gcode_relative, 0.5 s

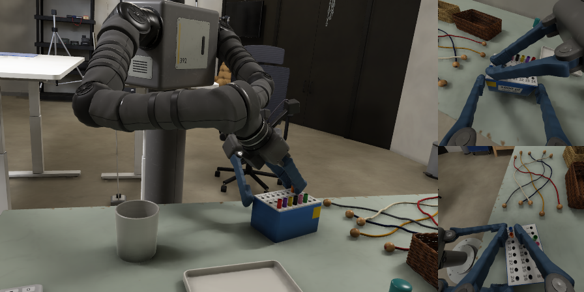R 631 -309 91, 30 66 -69, 91 -42 0, 16. L 592 -330 59, 74 -34 -57, -42 -91 0, 119. Camera 887 -1040 372, -51 82 -27, 83 54 8

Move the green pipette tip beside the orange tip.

T1 G91 G1 X4.5 Y-3.7 Z19.9
T2 G91 G1 X0.0 Y0.0 Z0.0 A0.0 B0.0 C0.0 S108.0
